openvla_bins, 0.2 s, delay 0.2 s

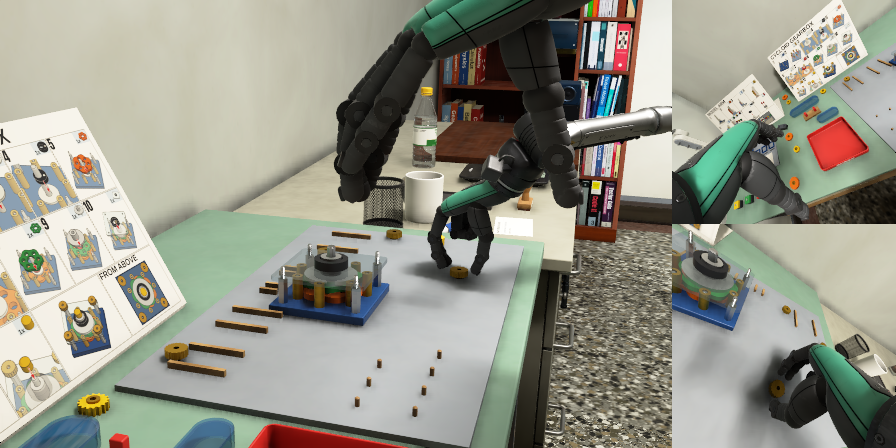R 184 57 1144, -1 96 29, -78 -18 59, 38, tips 15 21 124, 23 73 125, 6 74 126, -10 40 66, -22 39 60. L 73 -25 445, -1 96 28, 98 7 -21, 96, tips 15 12 123, 21 -106 124, 4 -106 125, -13 -107 122, -28 -104 102. Base. Camera 408, 1 -96 -28

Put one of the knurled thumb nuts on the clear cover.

128 128 128 128 128 128 101 128 128 128 128 128 128 128 128 128 128 128 128 128 128 128 128 128 128 128 128 128 255 128 128 128 128 128 128 128 128 128 128 128 128 128 128 128 128 128 128
